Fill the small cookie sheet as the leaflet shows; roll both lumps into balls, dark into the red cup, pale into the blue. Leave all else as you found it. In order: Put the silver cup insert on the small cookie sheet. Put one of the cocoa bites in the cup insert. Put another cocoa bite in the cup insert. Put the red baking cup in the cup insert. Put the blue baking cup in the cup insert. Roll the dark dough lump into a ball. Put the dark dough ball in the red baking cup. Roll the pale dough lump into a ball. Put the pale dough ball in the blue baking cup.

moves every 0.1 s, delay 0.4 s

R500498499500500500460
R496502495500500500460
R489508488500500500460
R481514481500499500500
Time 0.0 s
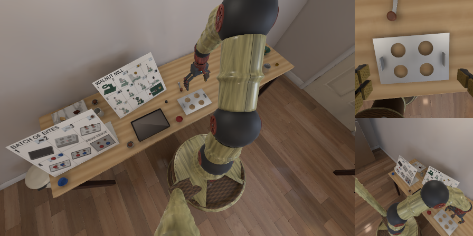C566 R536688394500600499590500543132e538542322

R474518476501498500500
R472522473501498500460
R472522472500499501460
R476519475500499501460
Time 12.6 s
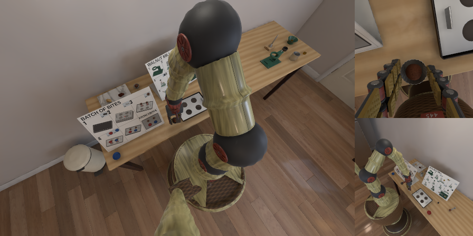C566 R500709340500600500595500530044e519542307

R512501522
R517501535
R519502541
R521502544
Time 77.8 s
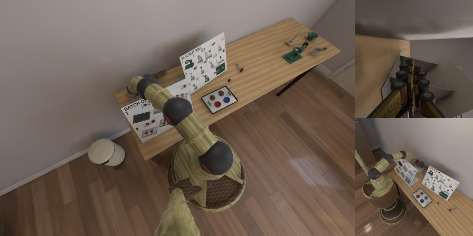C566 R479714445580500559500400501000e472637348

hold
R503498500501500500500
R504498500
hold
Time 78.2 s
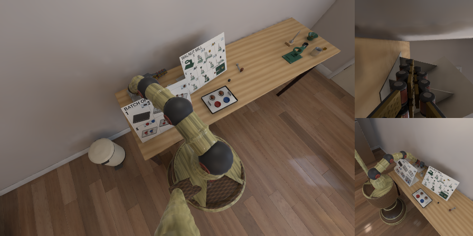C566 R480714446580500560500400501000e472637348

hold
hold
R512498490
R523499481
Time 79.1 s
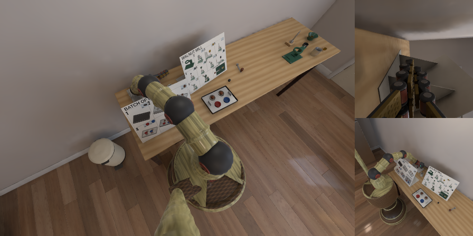C566 R485714442580500560500400500000e474632348

R503498522
R493498513
R484498501
R475498488
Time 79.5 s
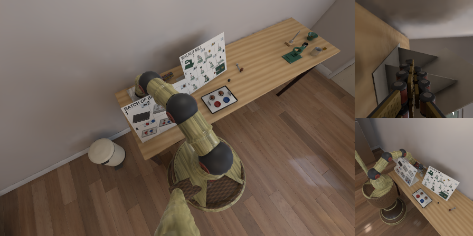C566 R493714438580500560500400500000e476627349

R471498482
R473498488
R480498501
R493499515
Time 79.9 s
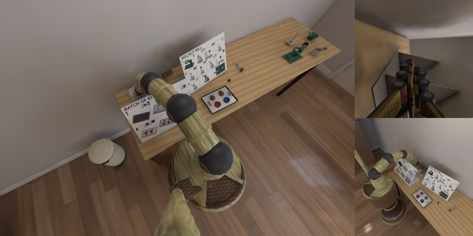C566 R490714444580500560500400500000e476631350

R505499524
R516498521
R521497510
R518497490
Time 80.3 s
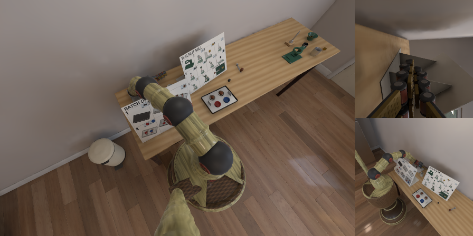C566 R479713441580500560500400500000e471634347

R512498474
R508498466
R507498468
R511499481
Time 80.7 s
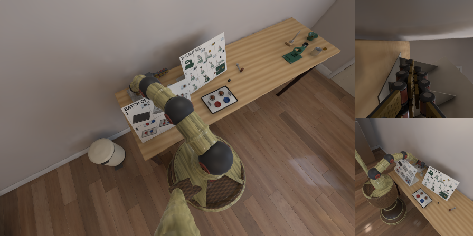C566 R483714448580500560500400500000e474636349

R517499496
R519499510
R516498517
R503499515
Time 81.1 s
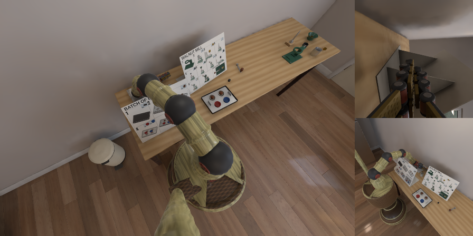C566 R487713436580500560500400500000e473628346

R488498510
R473498505
R467498503
R472497507
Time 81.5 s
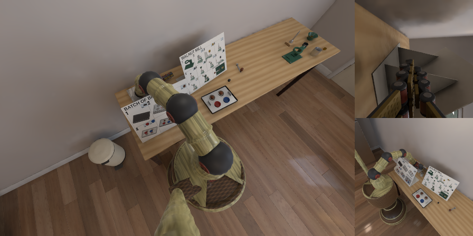C566 R493714439580500560500400500000e476627349

R484498512
R504498517
R520498517
R526497509
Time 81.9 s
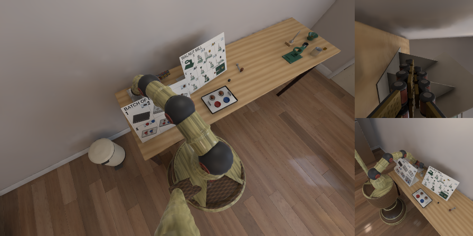C566 R486714442580500560500400500000e472633348

R522498497
R508498483
R495498472
R487498468
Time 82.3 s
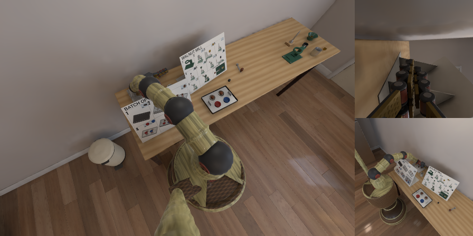C566 R482713448581500559500400500000e474637350

R488499470
R498499478
R512499488
R521498498
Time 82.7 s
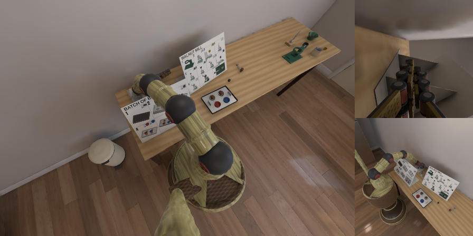C566 R486713443580500560500400500000e474631348

R523499505
R512498512
R498498516
R483498520
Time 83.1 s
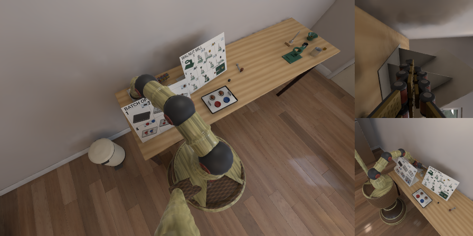C566 R486713434580500560500400500000e472627345

R476498522
R479497517
R488496510
R499495501
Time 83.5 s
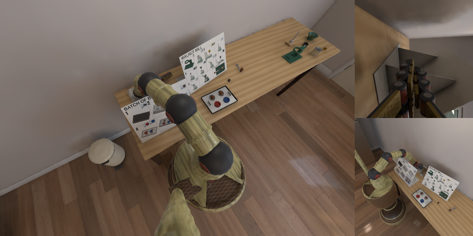C566 R489713439580500560500400500000e474628348

R507495494
R508494494
R504492498
R501489500
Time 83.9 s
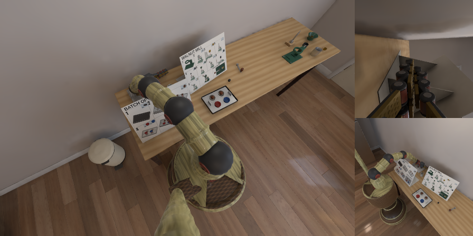C566 R482713445581500559500400500000e473636348

R500486500
R501489499
hold
hold
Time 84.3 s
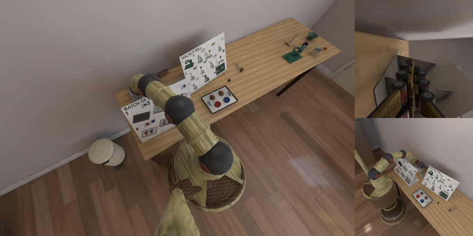C566 R483711445580500560500400500000e473632348

hold
R499493497498500503540
R496489494496500506540
R492490492493500510540
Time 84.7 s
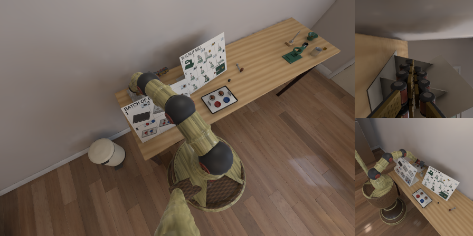C566 R483708445580500560500400500000e473629348

R491498490489500513540
R490501490488500515540
R491503490488500516540
R490503490488501516500
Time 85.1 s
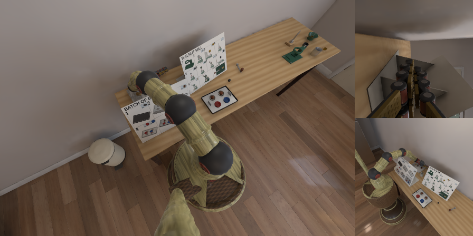C566 R482706443580505560504400502000e473624347

R490502490488501516500
R490503490488500516500
R490503490488500516500
R490503490488500516500
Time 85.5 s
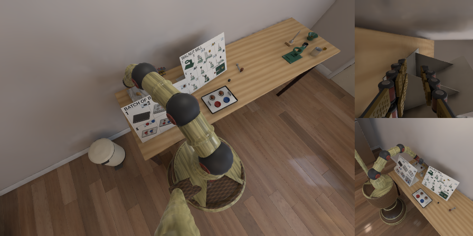C566 R477707440576530558524405518027e473609344

R490502490488500516500
R490502489487500516500
R490503489487500516500
R490503490488500516500
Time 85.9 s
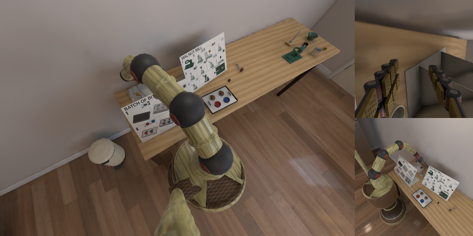C566 R472709435566556550544417534050e477597342

R490503490488501516500
R489503489487501516500
R490502489487500516500
R490502489488500516500
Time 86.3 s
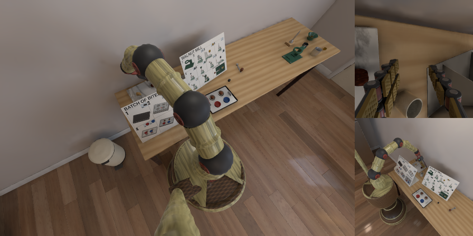C566 R467711431551577538561436547050e482587341

R490502489488500516500
R490503489488500516500
R490502490488500515500
R491501491490500513500
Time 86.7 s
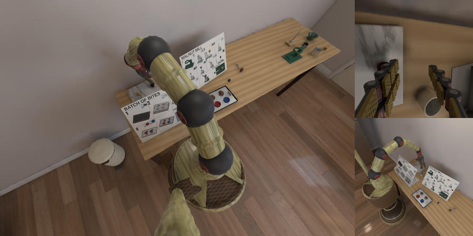C566 R462713427532592523574461555050e487582343

R494501493492500511500
R498501495
R501499498
R501498499499500501500
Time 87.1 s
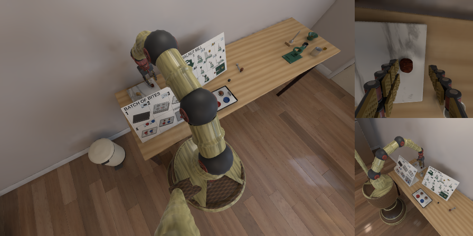C566 R457714423513599509579484559050e493579346

hold
hold
R502499499
hold
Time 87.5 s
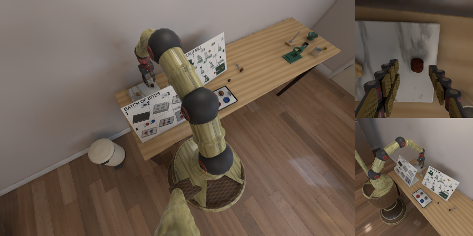C566 R454715420501600501580499560050e495580347

R501499498
R501499498
hold
hold
R505498502503500496460
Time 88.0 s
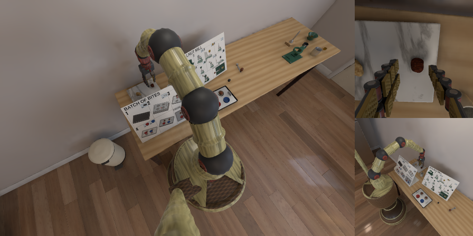C566 R454715421500600500580500560050e495580347

R509497505506500492460
R512496508509500488460
R515495510511500486500
R515495510512500484460
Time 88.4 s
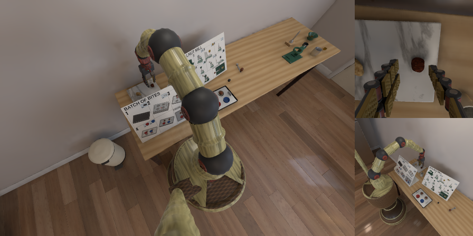C566 R454715420500600500580500560050e495580347

R516495511513500484461
R515495511513500484500
R516495511512500484500
R516494510512500484500
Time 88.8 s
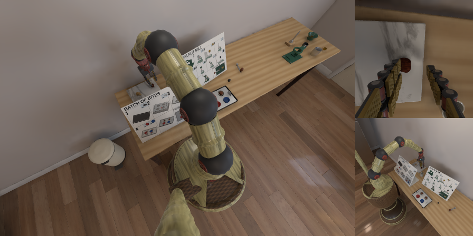C566 R458714423513599509579484559043e492580345

R516494511513500484500
R515494511513500484500
R515495510513500484500
R515494511513500484500
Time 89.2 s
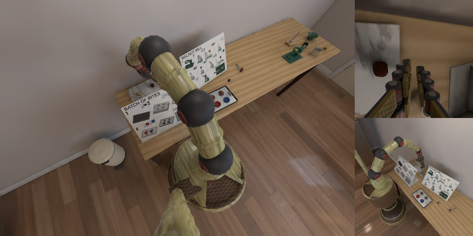C566 R464713428535590525572457554008e487583343

R515494510513500484500
R516494510512500484500
R516495510512500484500
R515494510513500484500
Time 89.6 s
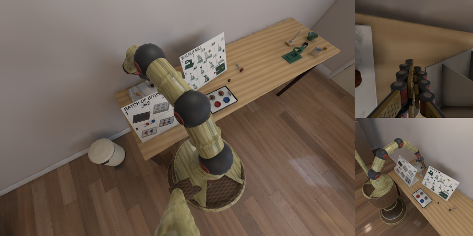C566 R471712432554575540560433545000e481590342

R515495510513500483500
R515494510513500484500
R515494510512499484500
R515495509512499484500e496542512
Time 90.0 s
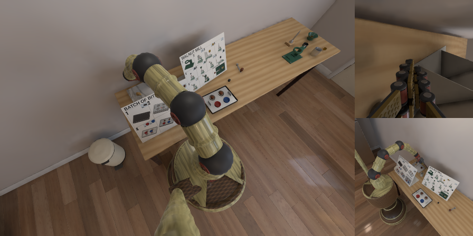C566 R477710438570550552540413530000e477600344

R515497508512500485500
R513503508510500488500
R510507506507500492500
R507506502
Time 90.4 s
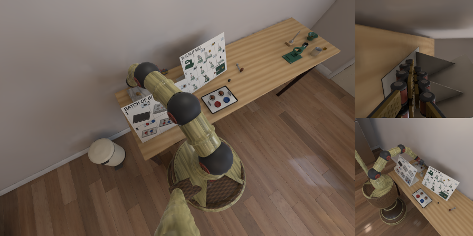C566 R483708442578523558518403514000e475614346

R503500500
hold
hold
hold
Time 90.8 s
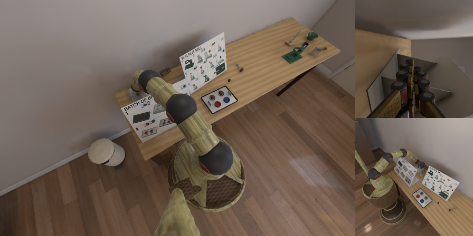C566 R488710445580502560501400501000e475628350

hold
R501498501
hold
R501498500
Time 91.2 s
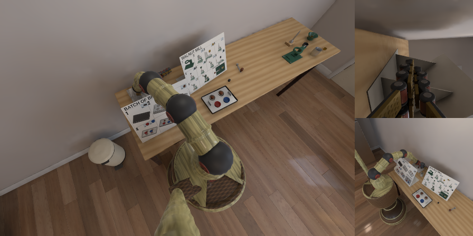C566 R489710446580500560500400500000e475629350

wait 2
R501502499
R501506499500500499500
R502507499
R501505498
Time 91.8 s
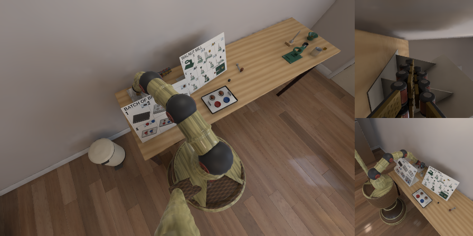C566 R488710446580500560500400500000e475629350

R495501495
R489499490
R486498488
R486499490
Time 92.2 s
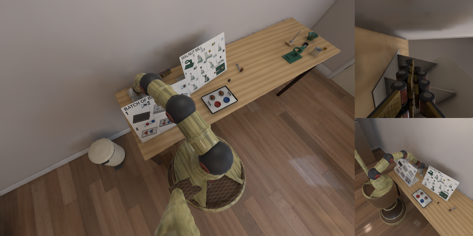C566 R489713446580499560499400500000e475632350

R483499506
R483499521
R498499522
R516499514
